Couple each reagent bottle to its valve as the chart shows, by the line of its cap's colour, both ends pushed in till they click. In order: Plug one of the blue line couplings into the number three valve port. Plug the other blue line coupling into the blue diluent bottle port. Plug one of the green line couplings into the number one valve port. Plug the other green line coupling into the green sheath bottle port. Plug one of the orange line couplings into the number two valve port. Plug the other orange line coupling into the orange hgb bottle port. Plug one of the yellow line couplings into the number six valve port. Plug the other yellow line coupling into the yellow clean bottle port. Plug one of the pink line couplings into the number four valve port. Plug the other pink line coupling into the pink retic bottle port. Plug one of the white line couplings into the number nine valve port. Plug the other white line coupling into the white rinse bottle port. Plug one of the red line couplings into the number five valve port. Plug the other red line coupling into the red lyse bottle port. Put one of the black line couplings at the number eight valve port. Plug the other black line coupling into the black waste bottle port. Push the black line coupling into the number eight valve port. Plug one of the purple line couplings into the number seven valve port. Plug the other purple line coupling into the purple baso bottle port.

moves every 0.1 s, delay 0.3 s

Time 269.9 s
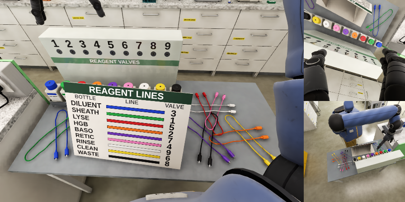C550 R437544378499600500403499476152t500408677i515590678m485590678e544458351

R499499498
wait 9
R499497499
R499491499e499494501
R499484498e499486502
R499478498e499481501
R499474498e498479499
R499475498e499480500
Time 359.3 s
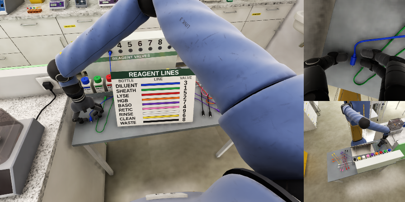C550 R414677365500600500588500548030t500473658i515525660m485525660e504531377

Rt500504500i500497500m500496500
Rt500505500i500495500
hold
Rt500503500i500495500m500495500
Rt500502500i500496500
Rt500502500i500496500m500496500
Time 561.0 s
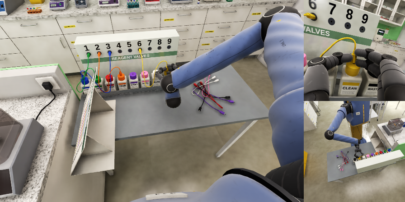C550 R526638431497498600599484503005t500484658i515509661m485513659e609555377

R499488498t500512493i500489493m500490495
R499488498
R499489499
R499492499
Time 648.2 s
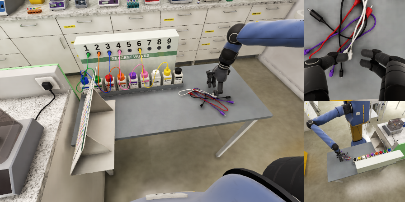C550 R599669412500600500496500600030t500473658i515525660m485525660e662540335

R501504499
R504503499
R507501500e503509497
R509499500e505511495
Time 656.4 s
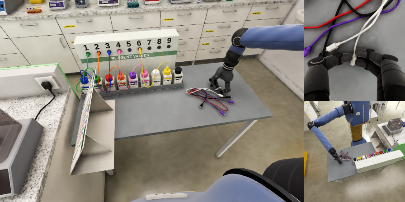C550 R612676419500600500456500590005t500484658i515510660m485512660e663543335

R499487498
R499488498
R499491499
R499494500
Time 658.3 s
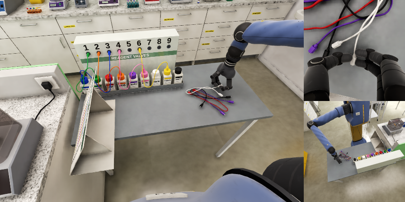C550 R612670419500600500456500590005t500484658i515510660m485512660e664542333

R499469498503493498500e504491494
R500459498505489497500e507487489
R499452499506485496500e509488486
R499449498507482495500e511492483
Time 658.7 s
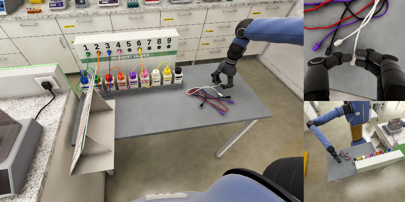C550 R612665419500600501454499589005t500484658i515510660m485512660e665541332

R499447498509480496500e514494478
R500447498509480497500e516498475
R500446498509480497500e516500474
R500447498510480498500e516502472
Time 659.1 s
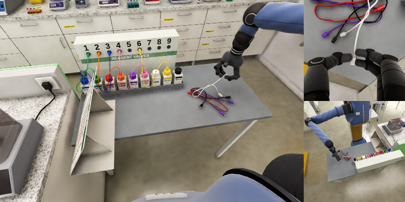C550 R612645419505599511436494576005t500484658i515510660m485512660e669536324

R500447498510480499500
R500447498511479500500
R501448498512478501500
R501449498512477503500
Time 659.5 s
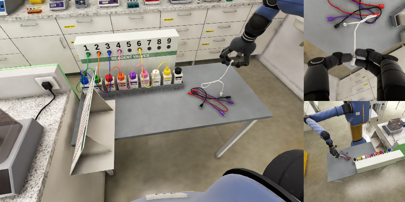C550 R612622419502596528415487551005t500484658i515510660m485512660e677535312

R501449498513476505500
R501450498513476506500
R501451499512477507500
R501454500510479508500
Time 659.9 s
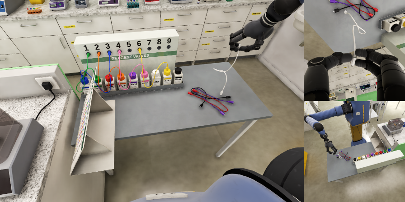C550 R612599420489589543403480516005t500484658i515510660m485512660e684543298

R501460500508482507500
R500466499506486505500
R499470499504489503500
R499473500503491502500
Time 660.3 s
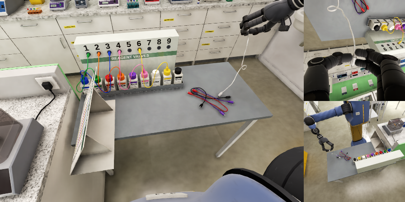C550 R612577420464578550407471478005t500484658i515510660m485512660e688550288

R498474502502492502500
R495474504502492502500
R493475508502492501500
R491475511502492500500
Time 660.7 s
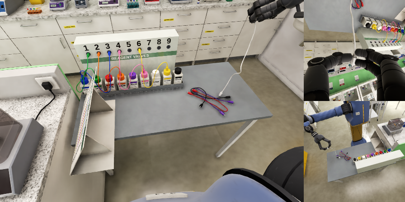C550 R612564420451573548414469459005t500484658i515510660m485512660e688549288

R489477513502492499500e493478515
R486480516503493495500e490472519
R482481520504494490500
R479487523503496484500
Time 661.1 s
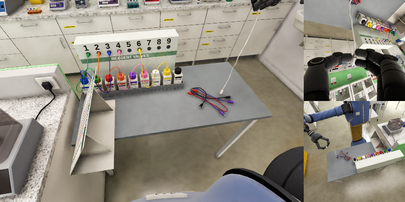C550 R609552424443570543421469447005t500484658i515510660m485512660e684540295

R477493524503498479500
R476495526504499477500e472452531
R476495526504500476500e468445527
R477494525504502476500e463443526
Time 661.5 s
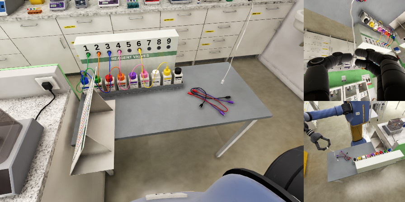C550 R603547433450576541422482440005t500484658i515510660m485512660e679528305

R477495524504503476500e459450529
R478496523504503478500e458458528
R480498522504502482500e460461522
R484498519503502488500e467470516
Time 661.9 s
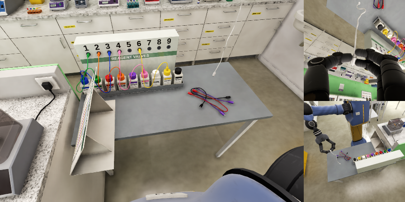C550 R594546445479587545422512439005t500484658i515510660m485512660e664504318

R486497515502502494500e475482514
R489498512501501497500
R491498510
R493499507
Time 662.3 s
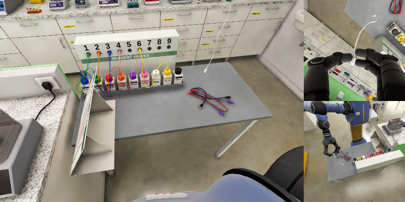C550 R587546456503587548426535442005t500484658i515510660m485512660e647486328

R495498504501500500500
R497498501
hold
hold
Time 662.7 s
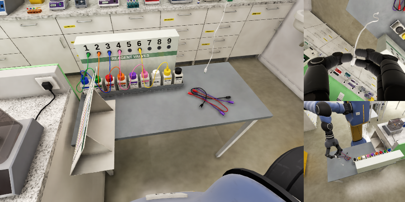C550 R583546461506587549427537443005t500484658i515510660m485512660e641483333

hold
hold
R498500498
R498504498
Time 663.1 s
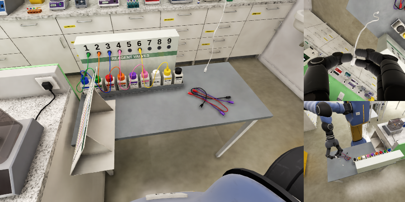C550 R583546462506587549427537443005t500484658i515510660m485512660e641483333

R499509498
R500513499
R500513499
R499512498
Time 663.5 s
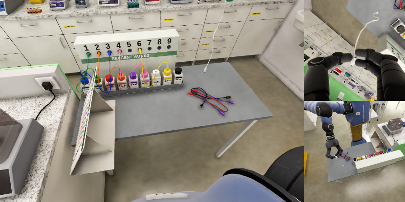C550 R583547462506587549427538443005t500484658i515510660m485512660e641484333

R498509498
R498506498
R499504498
R500504498
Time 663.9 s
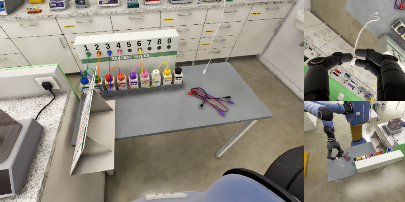C550 R583553462506587549427537443005t500484658i515510660m485512660e642487334

R500504499
R499504499e500502501
R499504498
R499504498
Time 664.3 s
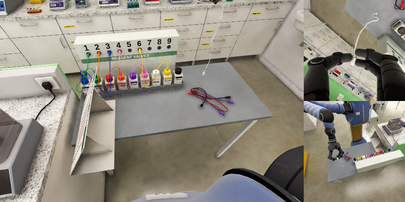C550 R583556462506587549427537443005t500484658i515510660m485512660e643488334

R499505498
R499507498
R497511497499501500500
R494515496498502500500
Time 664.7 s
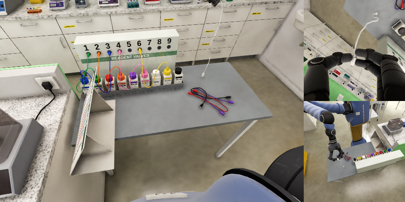C550 R583559462506587549427537443005t500484658i515510660m485512660e644488334

R489519495496503501500
R484522492494506502500
R479526490492508502500e480500519
R475527488491509502500e475499521
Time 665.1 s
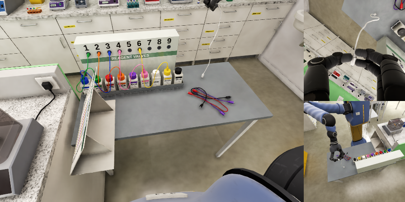C550 R582565461507588548426537444005t500484658i515510660m485512660e643490336

R474528487490509502500
R474528488490509503500
R475527488490509503500
R474527487490508503500
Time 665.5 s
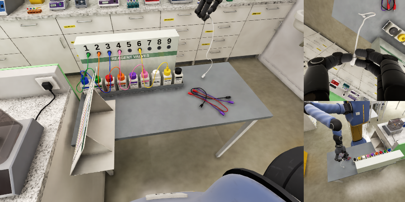C550 R573577457509593537419528449005t500484658i515510660m485512660e635490343

R471524485491507504500e480509519
R469521484492507504500e482508516
R466517483493506503500e478501514
R465517482494505503500e476497512
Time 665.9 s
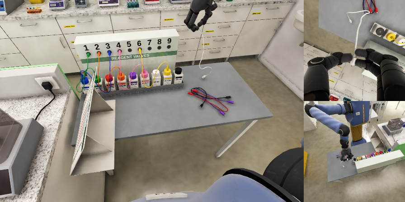C550 R562590452508597521411517457005t500484658i515510660m485512660e625493353

R464515482494505503500e479501512
R465515482494504503500e482508513
R469517486495504503500
R475519491496503503500
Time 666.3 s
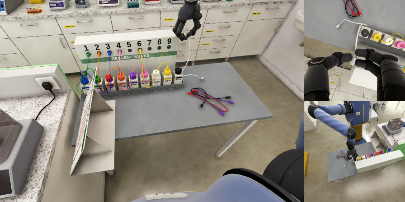C550 R547600445505599510407508465005t500484658i515510660m485512660e616493358

R482520497497502503500
R490521502498501502500
R494520504
R497517505
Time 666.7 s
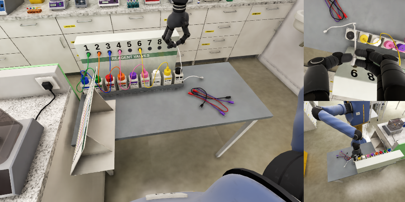C550 R534608439502600502405502470005t500484658i515510660m485512660e609497364

R498512504e495508505
R499506502
R499501500
hold
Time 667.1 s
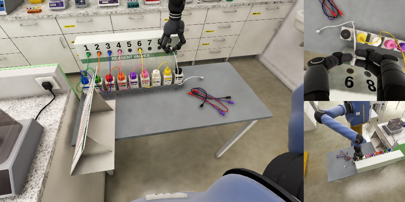C550 R531617441500600500404500471005t500484658i515510660m485512660e606502367

hold
R499498500
R498497502t500516490i500487492m500485492
R498496506t500517490i500486492
